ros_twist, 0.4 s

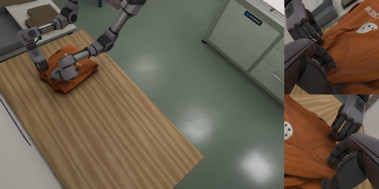R 556 -76 111, 1 7 -100, 14 99 7, 36, tips 15 21 124, 23 72 125, 5 72 125, -13 73 121, -34 73 109. L 544 79 99, 1 -7 -100, -9 99 -7, 38, tips 15 -21 124, 23 -73 125, 5 -73 125, -13 -74 122, -34 -75 110. Base. Camera 997 895 1362, -50 -24 -84, -63 76 16

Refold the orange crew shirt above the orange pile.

right_twist: {linear: {x: -0.001, y: 0.001, z: -0.006}, angular: {x: 0.00, y: 0.00, z: 0.00}}
right_gripper: {position: 0.026}
right_thumb: {thumb_x: 0.001, thumb_y: 0.014, thumb_z: -0.001}
right_index: {index_x: 0.000, index_y: -0.010, index_z: 0.000}
right_middle: {middle_x: 0.000, middle_y: -0.014, middle_z: 0.000}
right_ring: {ring_x: 0.001, ring_y: -0.010, ring_z: 0.000}
right_little: {little_x: 0.003, little_y: -0.015, little_z: 0.000}
left_twist: {linear: {x: -0.001, y: 0.004, z: -0.001}, angular: {x: 0.00, y: 0.00, z: 0.00}}
left_gripper: {position: 0.028}
left_thumb: {thumb_x: 0.000, thumb_y: -0.011, thumb_z: 0.000}
left_index: {index_x: 0.000, index_y: 0.014, index_z: 0.000}
left_middle: {middle_x: 0.000, middle_y: 0.011, middle_z: 0.000}
left_ring: {ring_x: 0.000, ring_y: 0.015, ring_z: 0.000}
left_little: {little_x: 0.003, little_y: 0.009, little_z: 0.000}
cmd_vel: {linear: {x: 0.000, y: 0.000}, angular: {z: 0.000}}
